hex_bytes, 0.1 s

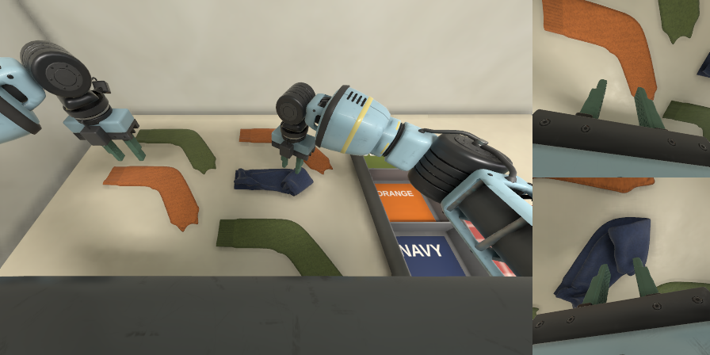R 78 461 380, 5 100 -4, 81 -7 -58, 36. L -343 362 334, 0 100 1, 100 0 1, 43. Base. Head 0 54. Camera 1346, 0 81 59, 100 0 0

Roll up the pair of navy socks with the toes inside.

8028567F28B3805800AD48008008008008008009B6800800800800800
